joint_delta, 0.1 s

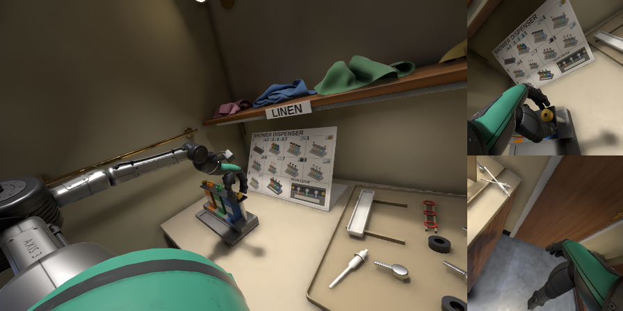R joints 37 55 -10 144 47 -101 47, 447 -217 94, 0 0 -100, 100 1 0, 96, tips 15 -12 123, 21 106 124, 4 106 125, -13 107 122, -28 104 102. L joints 76 136 -65 114 101 -48 17, 338 608 150, 1 -1 -100, -86 -51 0, 34, tips 15 -22 124, 24 -71 125, 6 -71 125, -10 -41 62, -22 -39 56. Torso joints 123. Base. Head 67 9. Camera 176 85 439, 32 91 -27, 88 -39 -27

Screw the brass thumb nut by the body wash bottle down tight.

R502499499500501499500500 L391516569551344454900499t500501501i500500500m500501500r500500502l500500501 B500500500 E500500
